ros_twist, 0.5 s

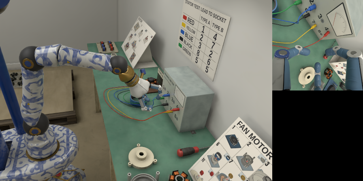R 583 -117 955, 62 -4 -78, 33 -89 31, 44, tips 0 -30 133, 26 15 133, -26 15 132. Base. Camera 283 -843 1539, 24 80 -56, 96 -26 4

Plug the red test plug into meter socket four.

twist: {linear: {x: -0.010, y: 0.001, z: 0.005}, angular: {x: 0.00, y: 0.00, z: 0.00}}
gripper: {position: 0.044}
thumb: {thumb_x: 0.000, thumb_y: 0.000, thumb_z: 0.000}
index: {index_x: 0.000, index_y: 0.000, index_z: 0.000}
middle: {middle_x: 0.000, middle_y: 0.000, middle_z: 0.000}
cmd_vel: {linear: {x: 0.000, y: 0.000}, angular: {z: 0.000}}
